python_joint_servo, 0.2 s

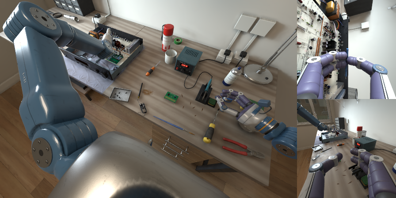R joints 137 23 124 -86 63 98, 519 -82 179, 41 90 -17, 91 -42 0, 19, tips 0 -18 145, 12 17 147, -12 18 147. L joints 129 53 86 0 42 136, 664 656 128, 77 57 -27, 35 -3 94, 0, tips 0 9 130, 12 -7 131, -12 -7 131. Torso joints 620. Camera 135 36 607, 44 27 -86, 51 -86 -1
right.servo_j([2.399, 0.405, 2.165, -1.501, 1.092, 1.719])
right.gripper.move(0.019)
right.move_thumb(0.000, -0.018, 0.145)
right.move_index(0.012, 0.017, 0.147)
right.move_middle(-0.012, 0.018, 0.147)
left.servo_j([2.259, 0.919, 1.504, -0.003, 0.741, 2.368])
left.gripper.move(0.000)
left.move_thumb(0.000, 0.009, 0.130)
left.move_index(0.012, -0.007, 0.131)
left.move_middle(-0.012, -0.007, 0.131)
torso.move(0.620)

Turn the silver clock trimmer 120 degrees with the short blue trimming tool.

right.move_thumb(0.000, -0.019, 0.145)
right.move_index(0.012, 0.018, 0.146)
right.move_middle(-0.012, 0.018, 0.146)
left.servo_j([2.235, 0.906, 1.485, -0.049, 0.730, 2.547])
left.move_thumb(0.000, -0.002, 0.122)
left.move_index(0.012, 0.003, 0.125)
left.move_middle(-0.012, 0.002, 0.125)
